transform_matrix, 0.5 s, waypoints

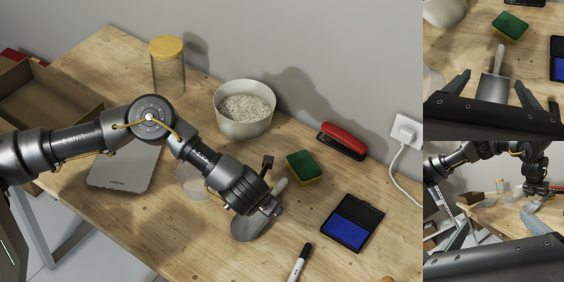R 460 -50 1006, -7 99 -7, 100 8 4, 110. L 688 281 920, 30 51 -81, 70 -69 -17, 96. Camera 470 -540 2080, 7 66 -75, 99 -12 -1
right matrix: -0.049 0.996 -0.075 0.460 0.067 0.078 0.995 -0.050 0.997 0.043 -0.070 1.006; gripper: 0.110
left matrix: 0.646 0.701 0.303 0.688 0.512 -0.692 0.509 0.281 0.566 -0.174 -0.805 0.920; gripper: 0.096

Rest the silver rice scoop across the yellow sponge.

left matrix: 0.649 0.697 0.304 0.689 0.509 -0.695 0.507 0.283 0.565 -0.174 -0.806 0.887
